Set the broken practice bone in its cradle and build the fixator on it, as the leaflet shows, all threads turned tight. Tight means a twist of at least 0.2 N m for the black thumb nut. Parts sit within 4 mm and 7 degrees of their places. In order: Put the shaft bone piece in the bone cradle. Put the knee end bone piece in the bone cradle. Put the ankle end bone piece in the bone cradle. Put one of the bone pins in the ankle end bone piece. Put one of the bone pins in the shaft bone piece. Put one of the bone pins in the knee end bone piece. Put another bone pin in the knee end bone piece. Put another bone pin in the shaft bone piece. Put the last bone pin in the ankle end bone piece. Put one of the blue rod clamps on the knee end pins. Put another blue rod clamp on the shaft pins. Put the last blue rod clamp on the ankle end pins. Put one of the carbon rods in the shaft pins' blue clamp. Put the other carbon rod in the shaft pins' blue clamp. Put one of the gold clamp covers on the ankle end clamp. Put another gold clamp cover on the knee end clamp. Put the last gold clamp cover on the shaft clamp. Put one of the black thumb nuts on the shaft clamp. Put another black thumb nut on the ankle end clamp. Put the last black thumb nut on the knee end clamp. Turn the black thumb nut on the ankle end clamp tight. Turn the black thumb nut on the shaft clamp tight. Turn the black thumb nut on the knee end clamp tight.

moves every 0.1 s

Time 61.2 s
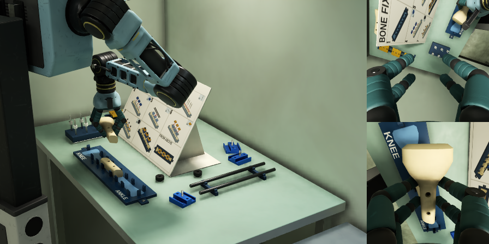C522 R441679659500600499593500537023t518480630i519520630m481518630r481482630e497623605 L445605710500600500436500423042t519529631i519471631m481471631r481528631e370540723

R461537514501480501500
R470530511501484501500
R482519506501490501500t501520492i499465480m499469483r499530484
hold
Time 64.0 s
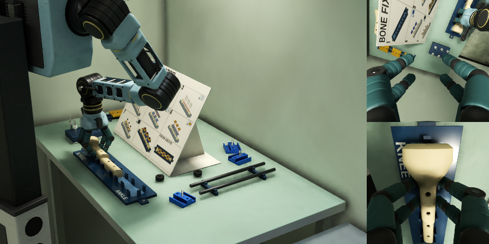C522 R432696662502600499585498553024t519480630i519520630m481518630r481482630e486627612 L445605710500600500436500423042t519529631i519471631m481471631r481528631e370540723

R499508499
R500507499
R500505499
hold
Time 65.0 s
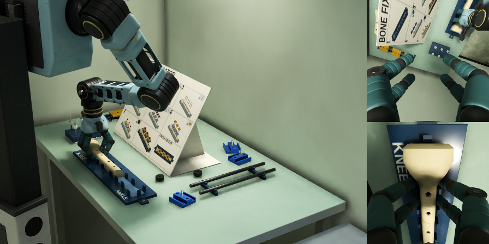C522 R432699663502600500585498553027t519479630i519523631m481520630r481481630e485627612 L445605710500600500436500423043t519530631i519471631m481470631r481530631e370540723

Rt500493500i500506500m500508500r500491500
Rt500492500i500507500m500509500r500490500
R499500499t500495501i500505501m500507501r500493501
Rm500503501
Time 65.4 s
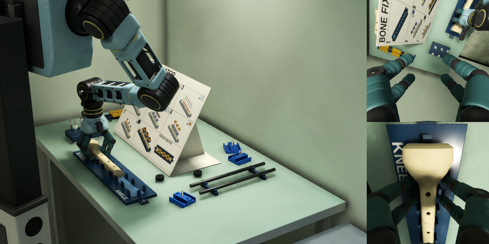C522 R432699663502600500585498553041t519471630i519529631m481528630r481472630e485628612 L445605710500600500436500423044t519530631i519470631m481470631r481530631e370540723

R499496499
R500488499
R500479499
R500471499
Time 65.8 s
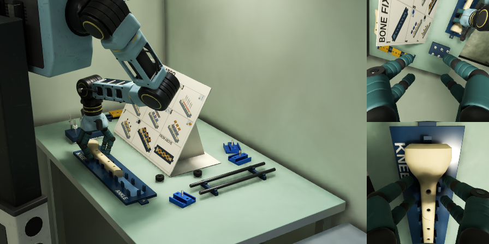C522 R432696663502600500585498553043t519471631i519530631m481529631r481471631e486627612 L445605710500600500436500423044t519530631i519470631m481470631r481530631e370540723

R503461497
R511451492
R522448483e527488488
R535453474e535486475
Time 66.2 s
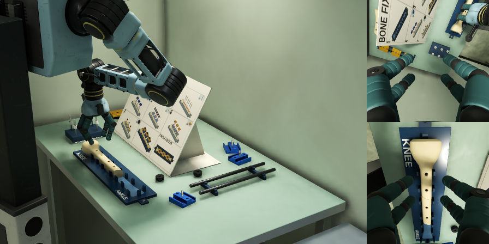C522 R434681661502600500585498553043t519471631i519530632m481529631r481471631e492624611 L445605710500600500436500423044t519530631i519470631m481470631r481530631e370540723

R546464467499500500500
R553475462
R557484460
R558492458499500500500
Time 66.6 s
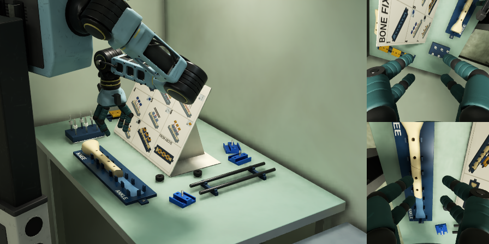C522 R451671650501600500585499553043t519471631i519530632m481529631r481471631e506617597 L445605710500600500436500423044t519530631i519470631m481470631r481530631e370540723

R559497458
R559499458
R559499458500501500500
R558499459
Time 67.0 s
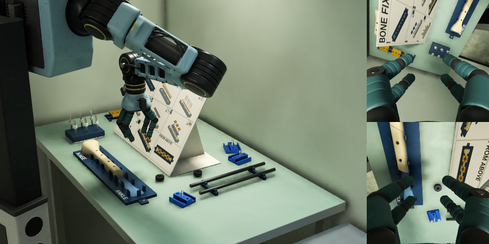C522 R470670636501600500585499553043t519471631i519530632m481529631r481471631e515604575 L445605710500600500436500423044t519530631i519470631m481470631r481530631e370540723

R557500459500500500500
R555500461
R549500465499500500500
R541499471
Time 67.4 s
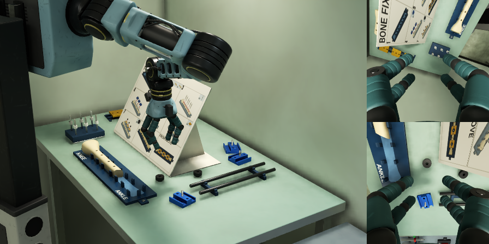C522 R489670623500600500585500553043t519471631i519530632m481529631r481471631e515588556 L445605710500600500436500423044t519530631i519470631m481470631r481530631e370540723

R528499479
R515499488500500500500
hold
hold
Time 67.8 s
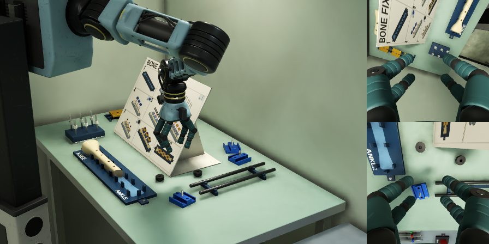C522 R496670617500600500585500552043t519471631i519530632m481529631r481471631e514582550 L445605710500600500436500423044t519530631i519470631m481470631r481530631e370540723

hold
hold
hold
R498500500
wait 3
B503499496
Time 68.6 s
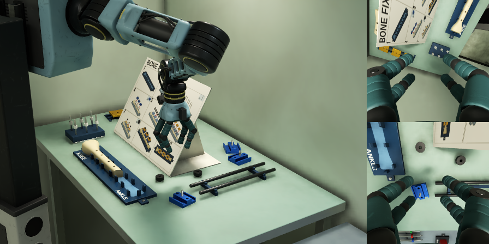C522 R496670617500600500585500552043t519471631i519530632m481529631r481471631e514582550 L445605710500600500436500423044t519530631i519470631m481470631r481530631e370540723

B512498484
B524495468
R502501502 B536492452
B544489442
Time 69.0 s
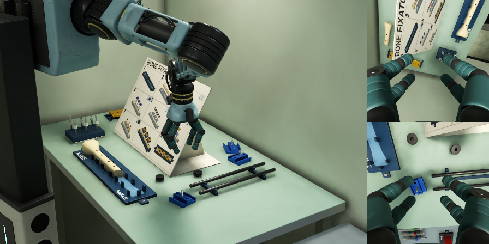C522 R504670614500600500590500543043t519471631i519530632m481529631r481471631e515582547 L462605711501600500428501430044t519530631i519470631m481470631r481530631e386540730

B548488437
B548488437
B543489443
B534492454
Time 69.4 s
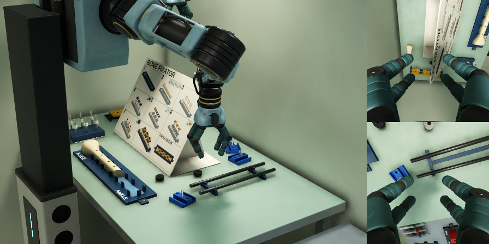C522 R522671607499600500596501527043t519471631i519530632m481529631r481471631e519582538 L498605710500600500417500443044t519530631i519470631m481470631r481530631e424540742

B522495470
B510498486
hold
hold
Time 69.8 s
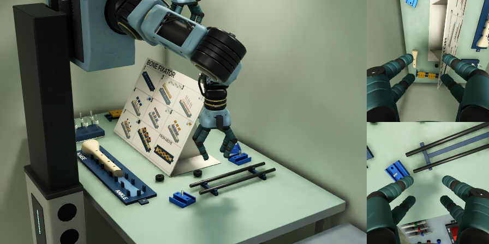C522 R524670604500600500597500523043t519471631i519530632m481529631r481471631e519582535 L503605708500600500415500447044t519530631i519470631m481470631r481530631e436540744

hold
hold
hold
hold
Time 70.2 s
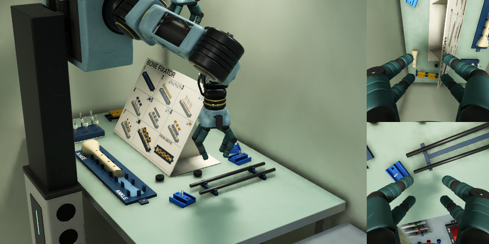C522 R524670604500600500597500523043t519471631i519530632m481529631r481471631e520582535 L504605708500600500415500447044t519530631i519470631m481470631r481530631e436540744

hold
hold
hold
hold
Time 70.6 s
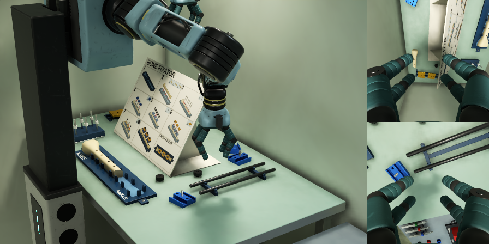C522 R524670604500600500597500523043t519471631i519530632m481529631r481471631e520582535 L503605708500600500415500447044t519530631i519470631m481470631r481530631e436540744

hold
hold
L498502511500501500500
L497506522
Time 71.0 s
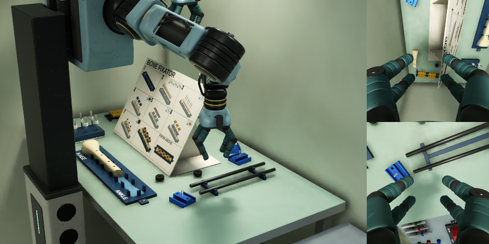C522 R524670604500600500597500523043t519471631i519530632m481529631r481471631e520582535 L504605710500600500415500447044t519530631i519470631m481470631r481530631e436541744

L496516536500502500500
L496527543500503500500
L496540545500504500500
L496549543e493523511
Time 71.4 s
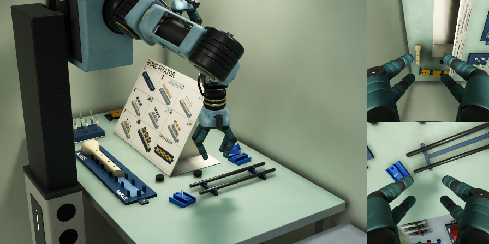C522 R524670604500600500597500523043t519471631i519530632m481529631r481471631e520582535 L503615723500600499413500450044t519530631i519470631m481470631r481530631e432546748

L497556539501503500500e497523509
L497559535e501523507
L497561531501502499500e504525506
L497562529500502499500e505526505
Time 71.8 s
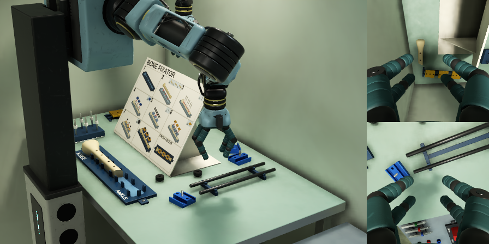C522 R524670604500600500597500523043t519471631i519530632m481529631r481471631e520582535 L503635735499600500412499452044t519530631i519470631m481470631r481530631e432554751

L497563527500502499500e507529504
L497564526500502499500e507537504
L498565524501502499500
L498566523501502499500
